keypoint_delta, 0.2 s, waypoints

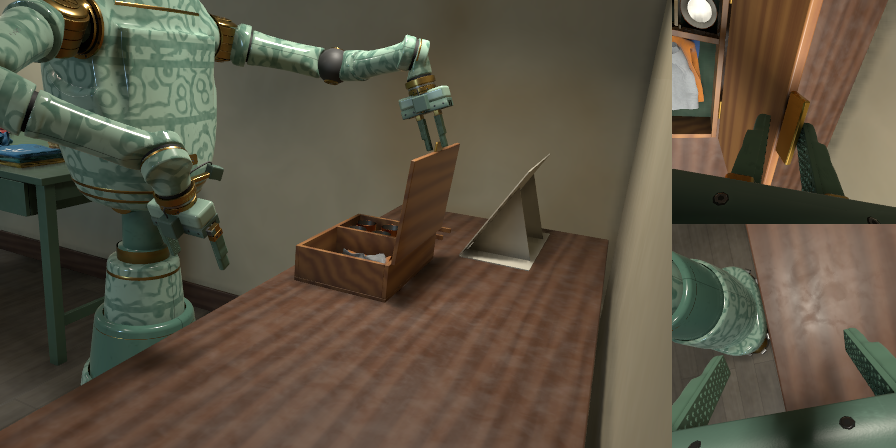R -227 359 991, 18 90 40, 89 3 -45, 101. L 244 176 1333, 33 93 -18, 83 -38 -40, 25. Base. Camera 516, 2 28 96, 100 -7 0

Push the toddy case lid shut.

R500499502500502498499502496 L492500508492504503499499499 B500501500
